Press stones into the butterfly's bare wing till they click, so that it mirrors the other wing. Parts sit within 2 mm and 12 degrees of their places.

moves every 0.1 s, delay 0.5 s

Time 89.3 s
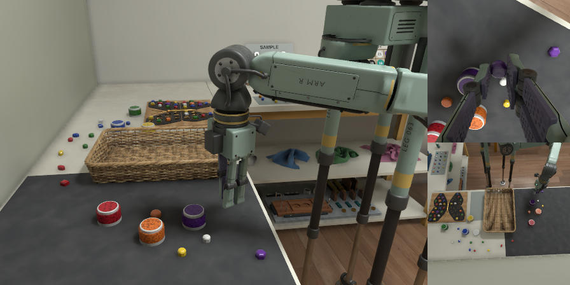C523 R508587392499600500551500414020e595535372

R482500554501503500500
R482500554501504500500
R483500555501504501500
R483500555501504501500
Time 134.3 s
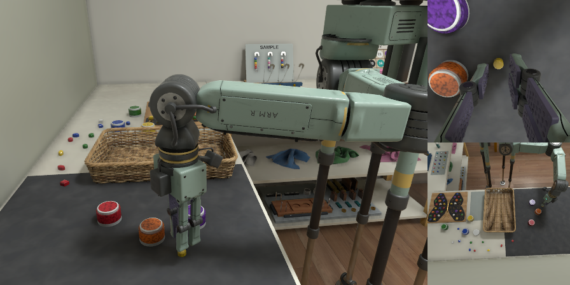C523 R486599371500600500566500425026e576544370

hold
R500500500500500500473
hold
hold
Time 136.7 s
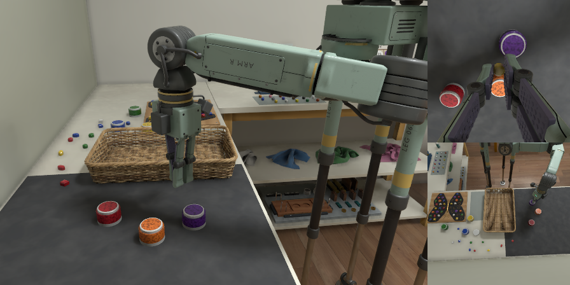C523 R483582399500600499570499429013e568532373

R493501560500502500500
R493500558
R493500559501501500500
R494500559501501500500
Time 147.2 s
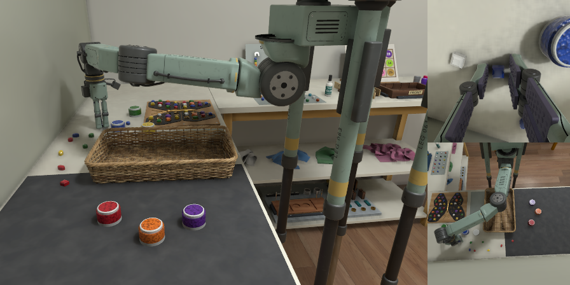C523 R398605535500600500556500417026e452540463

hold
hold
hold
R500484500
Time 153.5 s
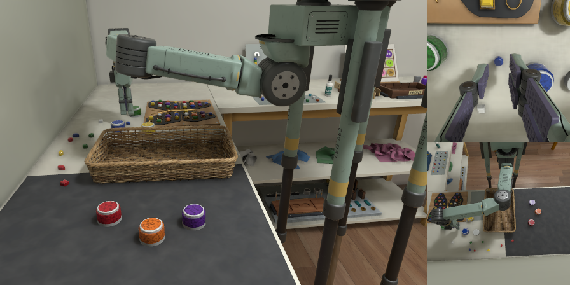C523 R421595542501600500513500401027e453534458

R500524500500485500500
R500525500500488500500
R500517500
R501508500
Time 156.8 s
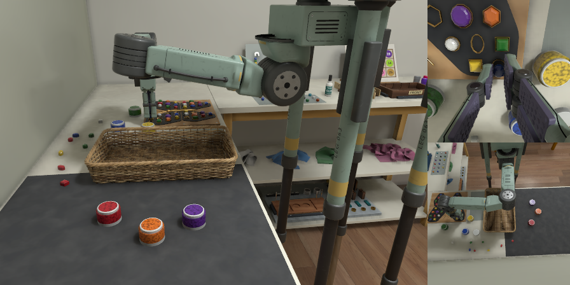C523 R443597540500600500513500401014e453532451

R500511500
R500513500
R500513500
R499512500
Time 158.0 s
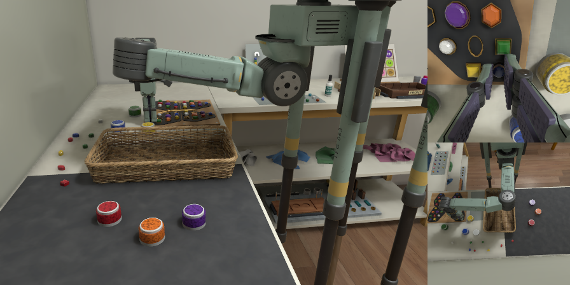C523 R443601541500600500513500401014e453534451

hold
hold
hold
R500489500
R497479498500500500507
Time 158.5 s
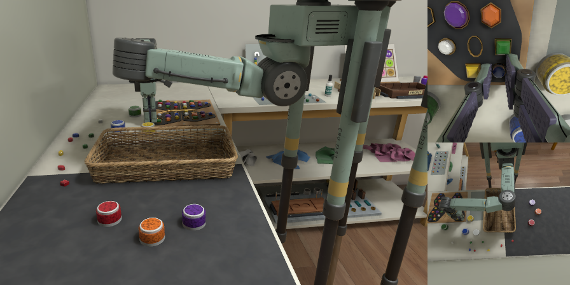C523 R443602541500600500513500401020e453534451

R485473491
R472475482
R460485475
R453494470
R453500470
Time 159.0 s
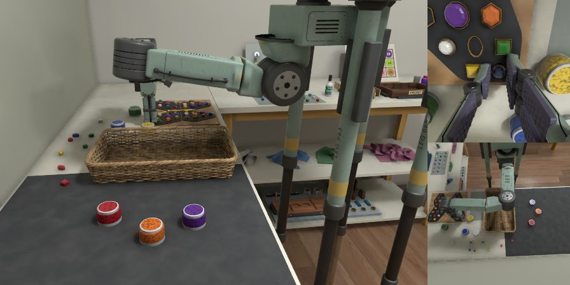C523 R443601541500600500513500401020e453534451

R451500469
R451501470
R452501470
R452501470
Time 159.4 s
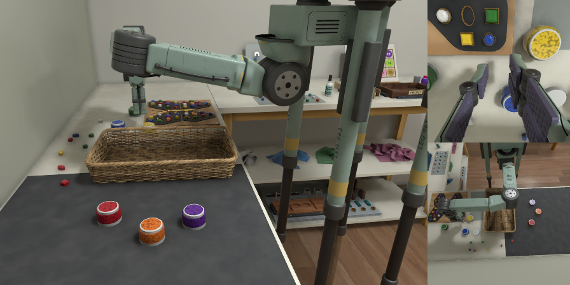C523 R433591534500600500513500401027e454530446

R451500469
R451500469
R454501471
R465504479
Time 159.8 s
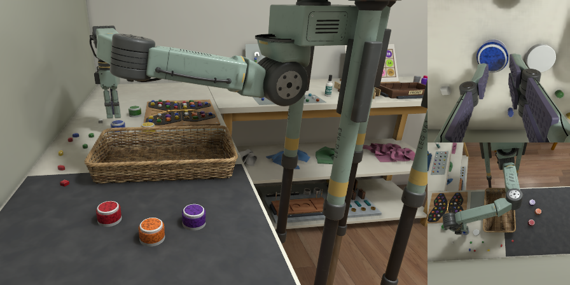C523 R410591520500600500513500401027e455533441

R478508488
R490507495
hold
hold
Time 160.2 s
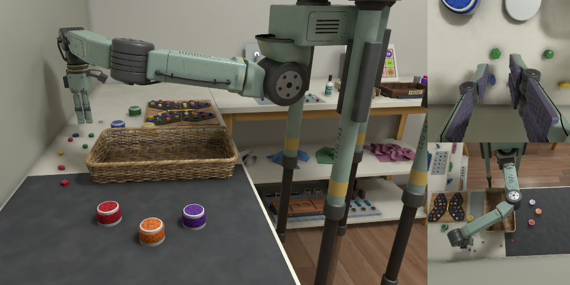C523 R390591508501600500513500401027e454535444

R500499500
R500500500
R500505500
R500512500
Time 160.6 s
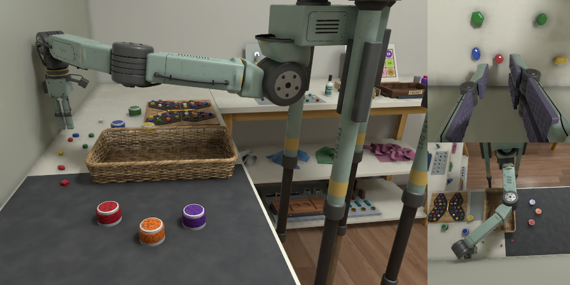C523 R382593503500600500513500401027e453536447

R500519500
R501522500
R501521500
R500515500
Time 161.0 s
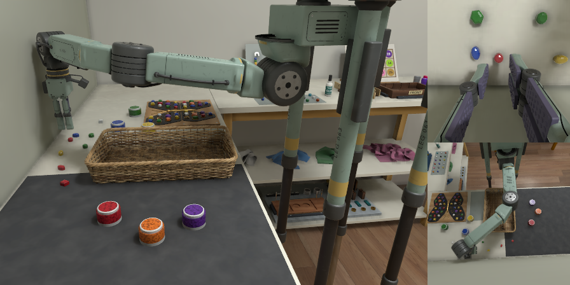C523 R382593503500600500513500401027e453536446

R500509500
hold
R500501500
hold
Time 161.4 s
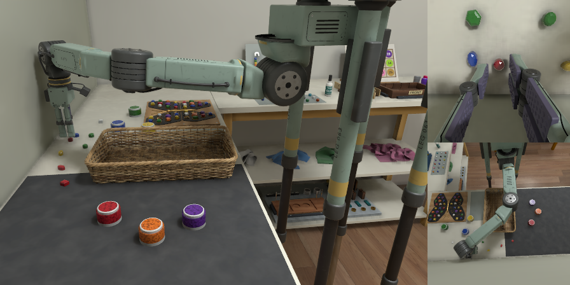C523 R382602503500600500513500401027e453540446

R500500500500500500473
hold
hold
hold
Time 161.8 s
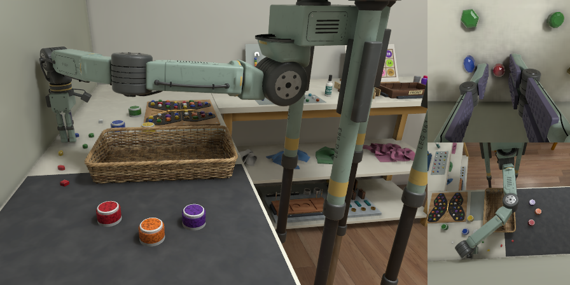C523 R382604503500600500513500401026e453542446

hold
hold
hold
hold
hold
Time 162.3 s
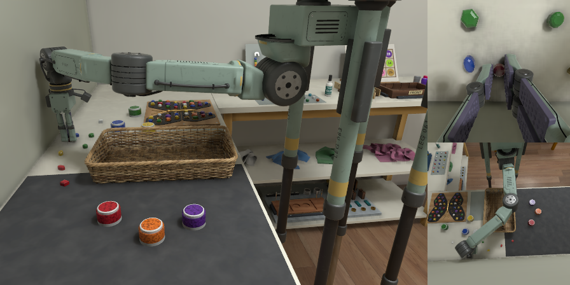C523 R382604503500600500513500401014e453542445

hold
R500489500
R502478502
R512468510
R524468519
R534477527
R541490533
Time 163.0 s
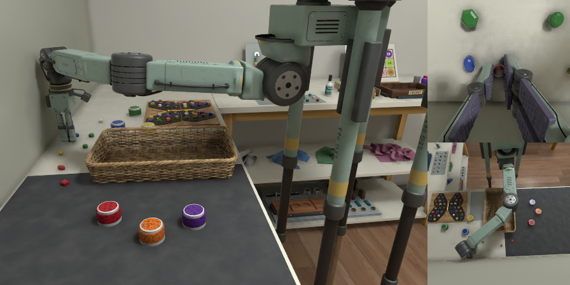C523 R382604503500600500513500401013e453541446

R546499536
R546500537
R545500536
R546500537
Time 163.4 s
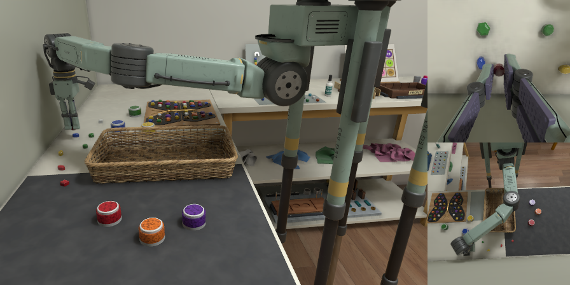C523 R387593507499600500513500401013e453536445

R546501536
R545500536
R545500536
R544500535
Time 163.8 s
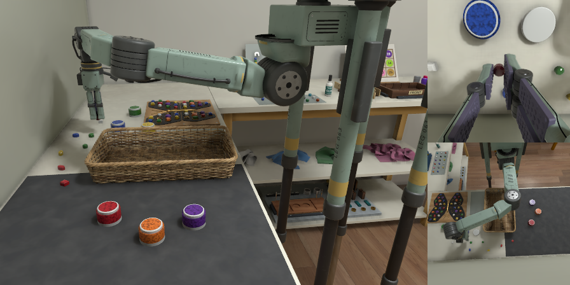C523 R407591522499600500513500401013e454532445

R544500535
R545500536
R546500536
R545501535
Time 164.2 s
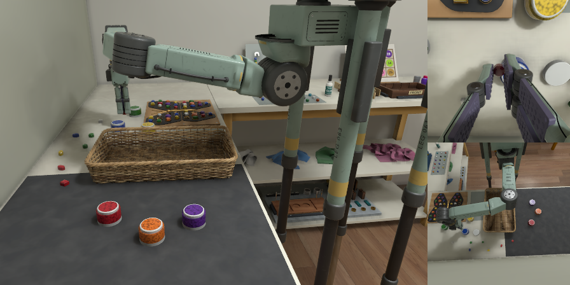C523 R426591537499600500513500401013e454531452

R544502535
R541505533
R529513523
R514518511
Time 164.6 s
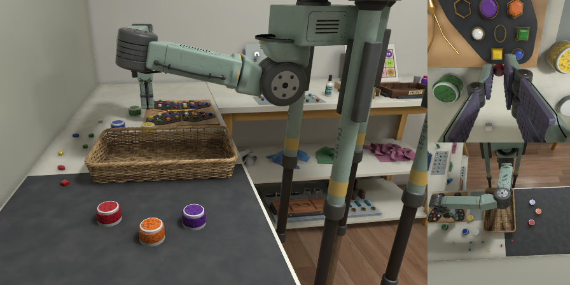C523 R444591552500600500513500401013e454530463

R504514503
hold
hold
hold
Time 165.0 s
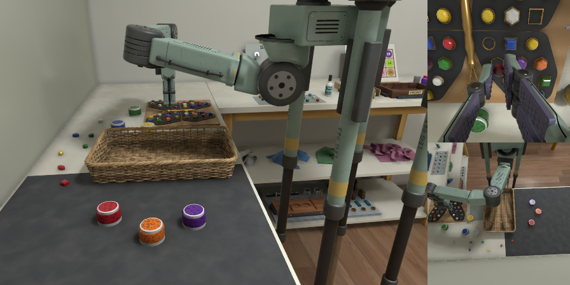C523 R460592564500600500513500401013e455529474

R500506500
R500511500
R500512500
R500509500
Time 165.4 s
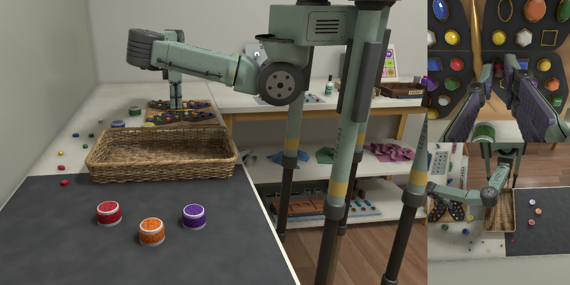C523 R464597567500600500513500401013e455532477

R500510500
R500513499
R500513499
R500512499
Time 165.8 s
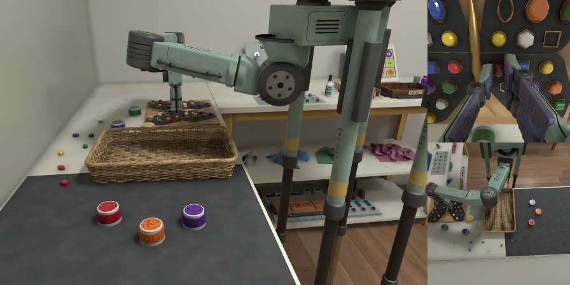C523 R464600567500600500513500401013e455533477

R500508499
R500503499
R500502499
hold
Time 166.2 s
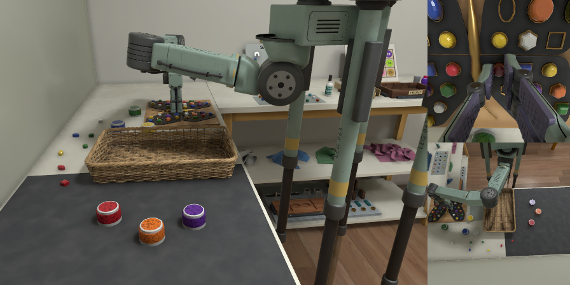C523 R464601567499600501513501401013e455534477

hold
R500502499499501500510
R500502499499501500506
R500502499500500500500
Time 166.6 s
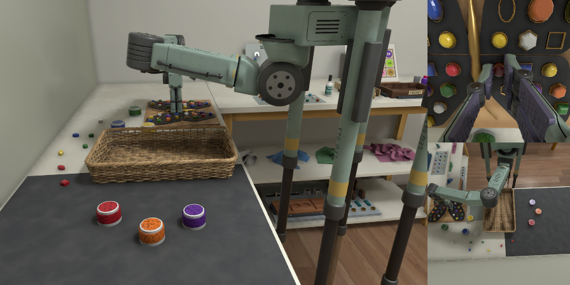C523 R464601567500600500513500401013e455534477

R500500500
hold
hold
R499489500
R496478498500500500505
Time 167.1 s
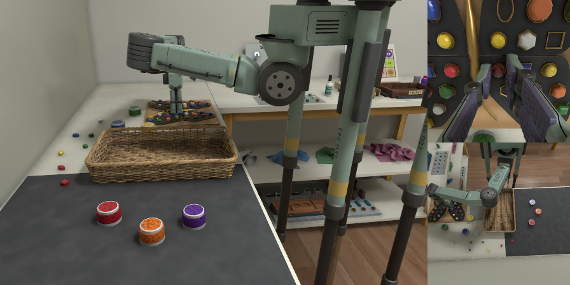C523 R464602567500600500512500401019e455534477

R483472489
R469476479500499499500
R456485471
R453495468499499500500
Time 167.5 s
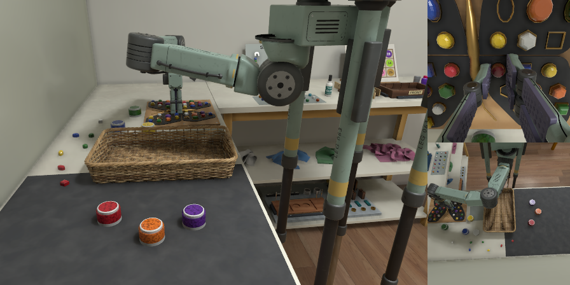C523 R464602567500600500513500401019e455533477

R451500467
R451501466
R451500466500499500500
R451500466
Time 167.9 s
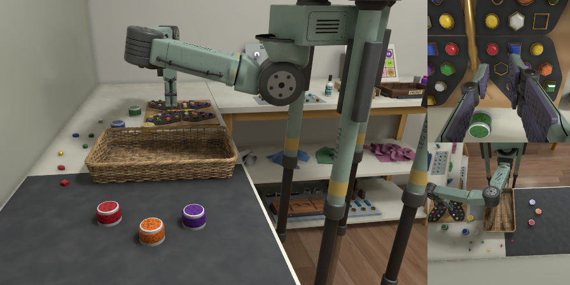C523 R455591561500600500513500401024e454530469

R452500467
R451501467
R450501467500499501500
R451500467
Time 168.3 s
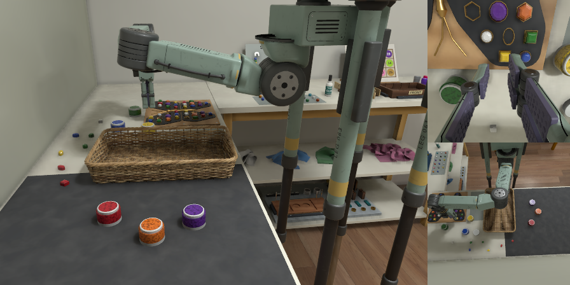C523 R438591549500600500514500401024e453530460

R451499467
R451500467500499500500
R452503468
R455506469
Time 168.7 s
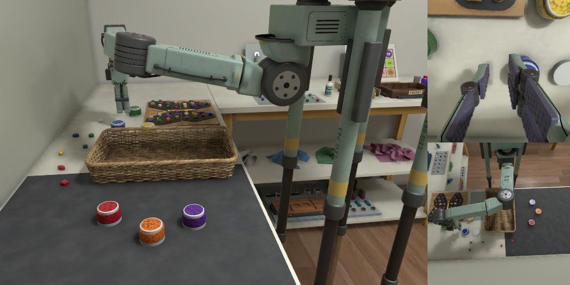C523 R415591534501600500515500401024e453532452

R469514480499499501500
R483520490
R495515498
R499506500500500501500
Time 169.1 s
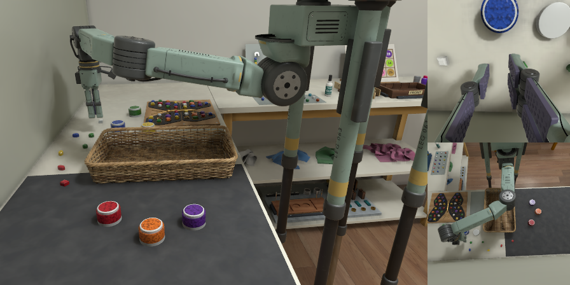C523 R394591520501600500516500401024e453535452

hold
hold
hold
R501508500500503500500
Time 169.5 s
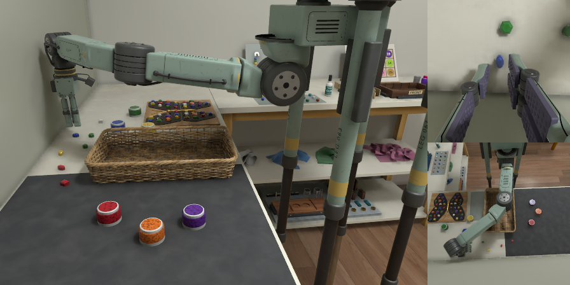C523 R383596513501600500517500401024e452538455

R501515499500505500500
R500518499500504500500
R500513500
R501508500
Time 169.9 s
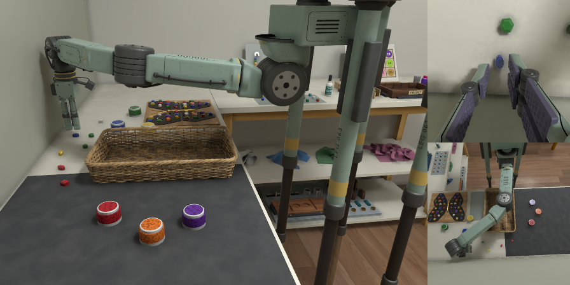C523 R383597513500600500517500401024e452538455

R500504500
hold
hold
hold
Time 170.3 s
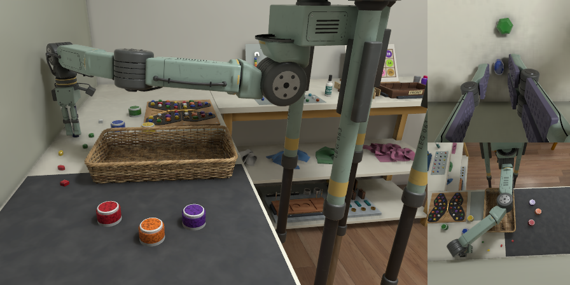C523 R383603512500600500512500401024e452541454

R500500500500500500476
hold
hold
hold
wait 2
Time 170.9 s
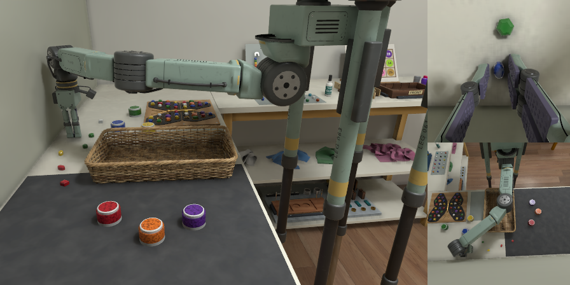C523 R383604512500600500512500401024e452542454

hold
hold
R501490500
R503479502
